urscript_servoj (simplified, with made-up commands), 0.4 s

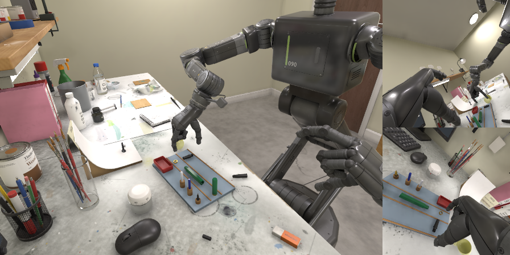R joints 75 32 -83 102 37 -83 80, 539 -103 69, 0 0 -100, 99 -15 0, 52, tips 15 -1 125, 15 89 125, 6 44 75, -10 40 66, -21 39 60. L joints 44 54 -31 65 162 -84 -90, 500 302 224, 15 -89 -42, -8 42 -91, 96, tips 15 12 123, 23 -106 124, 6 -106 125, -10 -40 66, -21 -39 59. Torso joints 247. Base. Camera 898 478 511, -48 -73 -48, -82 57 -4
right: servoj([1.3098, 0.5524, -1.4431, 1.7793, 0.6423, -1.4500, 1.3938])
right: rq_move(117)
right: set_thumb([0.015, -0.001, 0.125])
right: set_index([0.015, 0.089, 0.125])
right: set_middle([0.006, 0.044, 0.075])
right: set_ring([-0.010, 0.040, 0.066])
right: set_little([-0.021, 0.039, 0.060])
left: servoj([0.7729, 0.9439, -0.5408, 1.1318, 2.8189, -1.4697, -1.5756])
left: rq_move(0)
left: set_thumb([0.015, 0.012, 0.123])
left: set_index([0.023, -0.106, 0.124])
left: set_middle([0.006, -0.106, 0.125])
left: set_ring([-0.010, -0.040, 0.066])
left: set_little([-0.021, -0.039, 0.059])
set_torso([0.247])
set_base([0.000, 0.000, 0.0000])

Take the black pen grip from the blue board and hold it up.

right: servoj([1.2763, 0.5485, -1.4559, 1.7616, 0.6055, -1.4216, 1.4036])
right: rq_move(163)
right: set_thumb([0.015, 0.013, 0.125])
right: set_index([0.015, 0.077, 0.126])
right: set_middle([0.006, 0.044, 0.074])
right: set_ring([-0.009, 0.040, 0.067])
left: servoj([0.7714, 0.9449, -0.5398, 1.1346, 2.8200, -1.4684, -1.5750])
set_base([0.000, 0.000, -0.0001])
